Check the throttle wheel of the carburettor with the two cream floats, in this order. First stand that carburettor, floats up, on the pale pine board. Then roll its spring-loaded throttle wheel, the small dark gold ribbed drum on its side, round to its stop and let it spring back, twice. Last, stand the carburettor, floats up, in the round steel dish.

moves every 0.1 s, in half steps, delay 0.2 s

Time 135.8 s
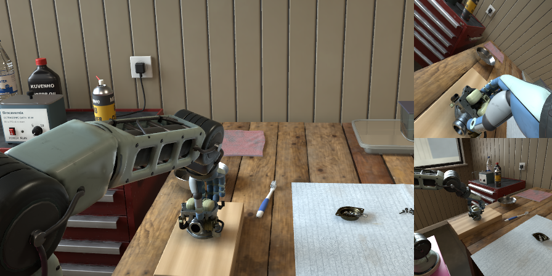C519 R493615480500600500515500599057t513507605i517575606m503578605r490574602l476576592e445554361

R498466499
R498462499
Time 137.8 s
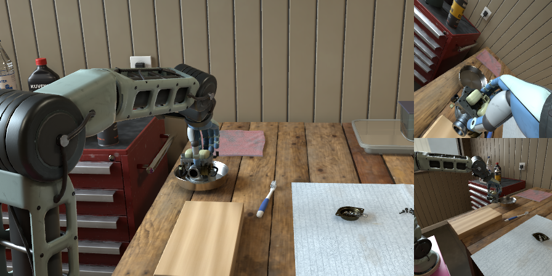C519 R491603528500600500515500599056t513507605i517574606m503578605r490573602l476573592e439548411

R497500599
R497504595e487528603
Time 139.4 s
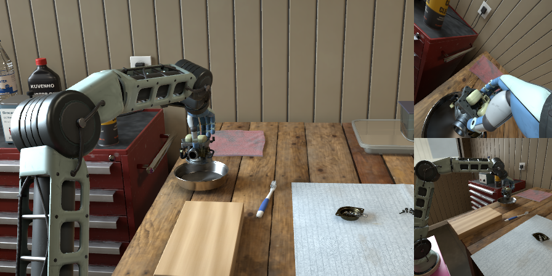C519 R489609564500600500515500599056t513507605i517574606m503578605r490573602l476573592e435559448

R500530496
R497526498
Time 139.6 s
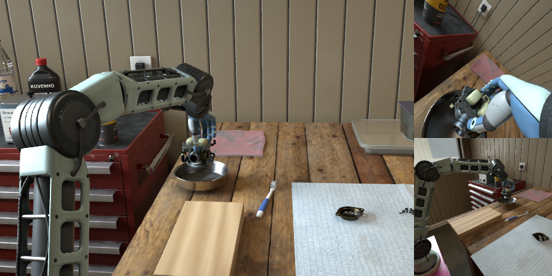C519 R490612564500600500516500599056t513507605i517574606m503578605r490573602l476573592e435559448

R498520499
R499514497
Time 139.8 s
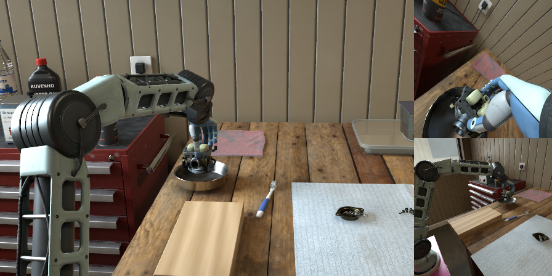C519 R490617564500600500517500599056t513507605i517574606m503578605r490573602l476573592e435559448

R499508497
hold
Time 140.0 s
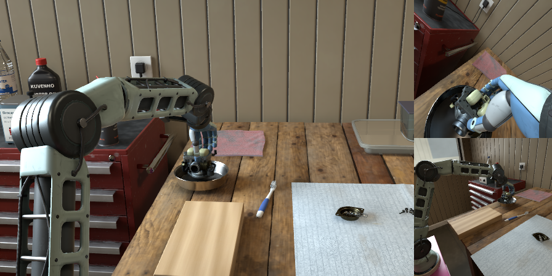C519 R490619564500600500517500599056t513507605i517574606m503578605r490573602l476573592e435559448

R498498499
hold
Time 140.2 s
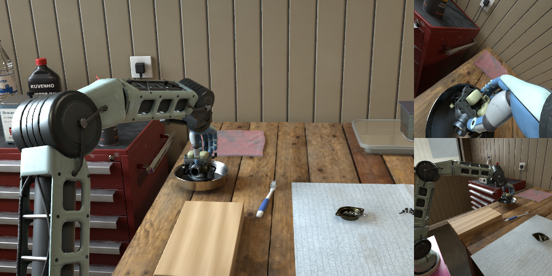C519 R490620564500600500517500599056t513507605i517574606m503578605r490573602l476573592e435559448

hold
Rt501526496i499489500
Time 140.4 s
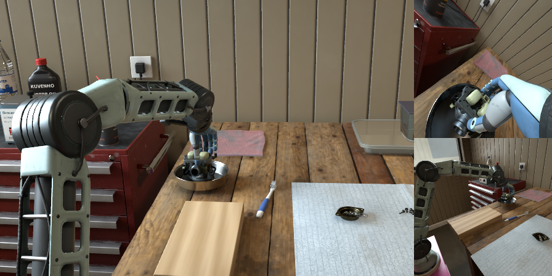C519 R490621564500600500517500599056t513507605i517574606m503578605r490573602l476573592e435559448

hold
R499494497
hold
R499494497
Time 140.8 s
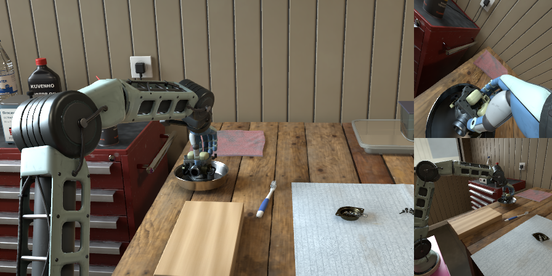C519 R490621564500600500517500599056t513507605i517574606m503578605r490573602l476573592e435559448

R499494497
hold
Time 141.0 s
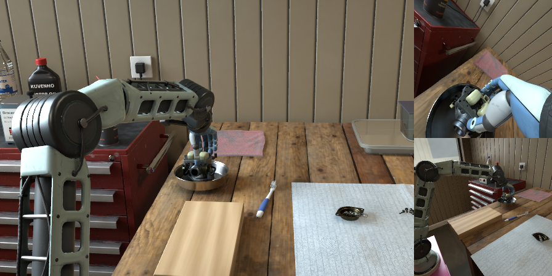C519 R490620564500600500517500599056t513507605i517574606m503578605r490573602l476573592e435559448

hold
R498498499
R498502499
hold
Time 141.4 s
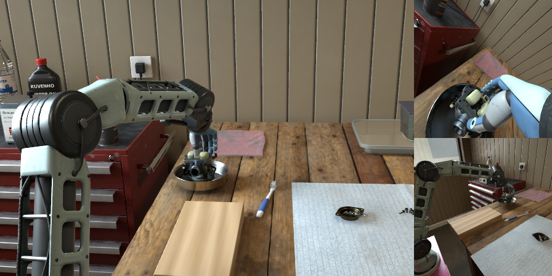C519 R490621564500600500517500599056t513507605i517574606m503578605r490573602l476573592e435559448

R499498497
hold
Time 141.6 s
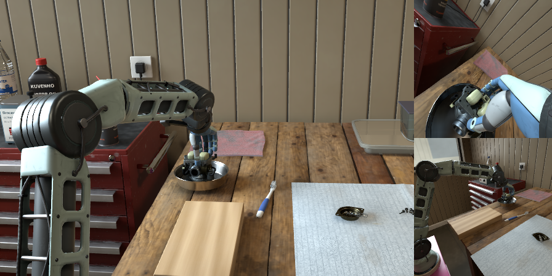C519 R490621564500600500517500599057t513506605i517575606m503578605r490573602l476573592e435559448

hold
R499500497t500514499i499494500m500493500r500498500
Rt499500500i500499500m500499500r500499500
Rt500499500i500502500m500501500r500502500l500502500
Rt500498500i500503500m500503500r500503500l500501500
Rt500497500i500504500m500504500r500504500l500503500
Rt500489500i500508500m500507500r500509500l500508497
Rt500488500i500511499m500507500r500510500l500509496
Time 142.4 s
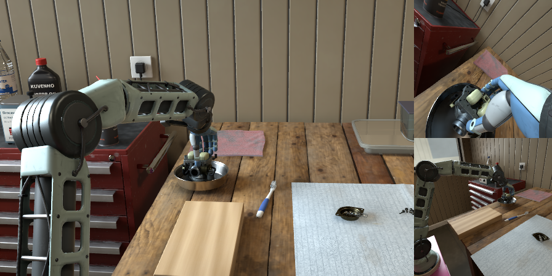C519 R490621564500600500517500599061t513504605i517576606m503580605r490574602l476574592e435559448

Rt500493499i500506499m500502500l500507497
Ri501500500l500506497
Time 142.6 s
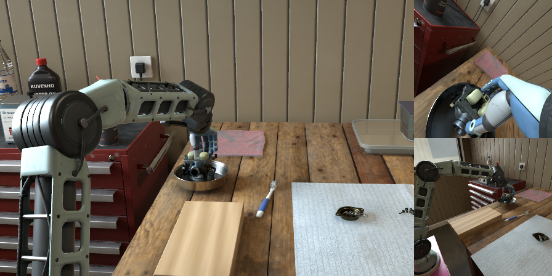C519 R490621564500600500517500599074t513497605i517583606m503585605r489581603l476579590e436559448

Ri500498500
hold
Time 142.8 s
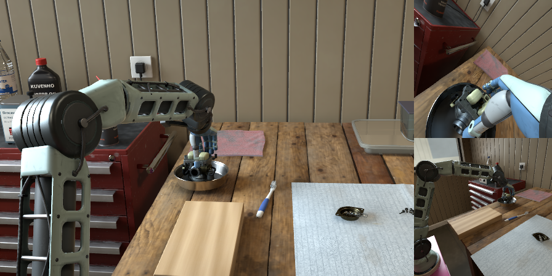C519 R490621564500600500517500599081t513493604i517587605m503587605r489585603l477581589e436559448

hold
R498474499
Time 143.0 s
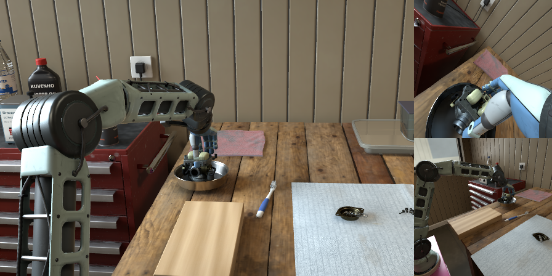C519 R490621564500600500517500599079t513493604i518583606m503586605r489585603l477584588e435559448

R498450496
R496430491
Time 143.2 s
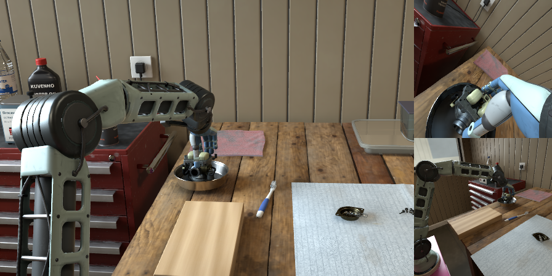C519 R490621564500600500517500599078t513493604i517582606m503585605r489585603l477584588e435559448

R493422484
R489420472e490488475
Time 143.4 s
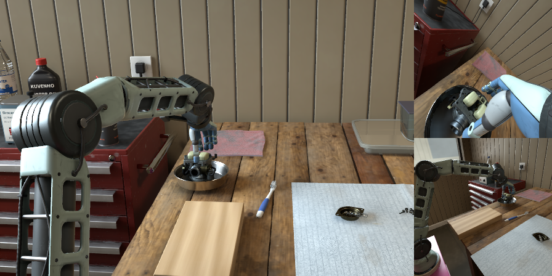C519 R490616563500600500517500599078t513493604i517582606m503585605r489585603l477584588e435559447

R486426465
R489438469
